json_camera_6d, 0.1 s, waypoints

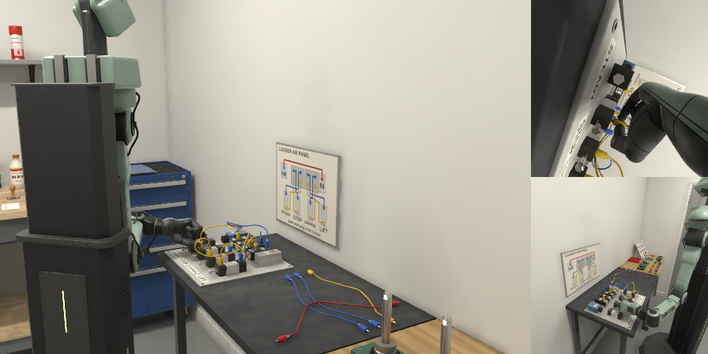R -229 245 1863, 79 35 -51, 59 -19 78, 0, tips 22 43 128, 25 69 130, 8 54 76, -14 52 67. Base. Camera 651, 0 -98 -19
{"arm": {"position": [-0.229, 0.245, 1.863], "rotation": [-0.177, 0.917, 0.358, 0.593, -0.191, 0.783], "gripper": 0.000, "thumb": [0.022, 0.043, 0.128], "index": [0.025, 0.069, 0.130], "middle": [0.008, 0.054, 0.076], "ring": [-0.014, 0.052, 0.067]}, "base": [0.000, 0.000, 0.000]}

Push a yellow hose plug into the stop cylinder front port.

{"arm": {"position": [-0.229, 0.247, 1.862], "rotation": [-0.182, 0.915, 0.359, 0.593, -0.189, 0.783], "gripper": 0.000, "thumb": [0.025, 0.056, 0.122], "index": [0.027, 0.056, 0.123], "middle": [0.008, 0.054, 0.075], "ring": [-0.014, 0.052, 0.068]}, "base": [0.000, 0.000, 0.001]}
